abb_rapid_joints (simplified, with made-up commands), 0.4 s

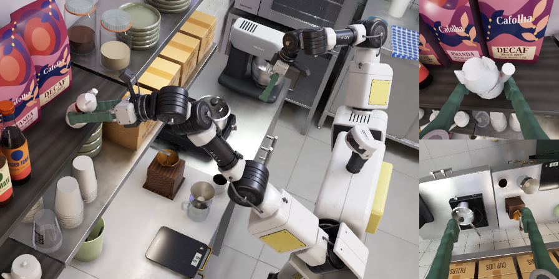R joints -9 147 56 107 -84 50 151, 398 -292 602, 17 1 -99, 0 100 1, 124. L joints 134 9 -1 18 22 -76 136, 750 474 943, 89 19 -41, 5 -95 -32, 60. Torso joints 589. Camera 224 1296 1923, 15 -67 -73, -92 -37 15
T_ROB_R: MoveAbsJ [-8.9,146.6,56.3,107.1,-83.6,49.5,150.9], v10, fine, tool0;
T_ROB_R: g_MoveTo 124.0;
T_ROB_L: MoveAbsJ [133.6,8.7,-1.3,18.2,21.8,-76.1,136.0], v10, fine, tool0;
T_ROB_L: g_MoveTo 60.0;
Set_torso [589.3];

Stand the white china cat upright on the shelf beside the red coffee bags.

T_ROB_R: MoveAbsJ [-8.9,146.6,56.3,107.1,-83.6,49.5,150.8], v10, fine, tool0;
T_ROB_L: MoveAbsJ [134.6,8.8,-1.0,16.2,21.2,-75.4,138.2], v20, fine, tool0;
T_ROB_L: g_MoveTo 46.5;
